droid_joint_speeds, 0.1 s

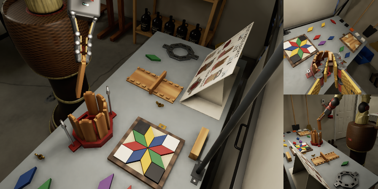R joints 9 -8 39 117 89 -33 105, 502 -230 333, 36 -61 -71, -61 -72 32, 11. Torso joints 355. Base. Camera 908 -548 719, -33 57 -75, 84 53 3

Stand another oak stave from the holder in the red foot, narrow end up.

[0.75, -0.30, 0.42, -0.21, -0.46, 0.69, 0.75, 1.00, 0.000, 0.000, 0.000, 0.00]
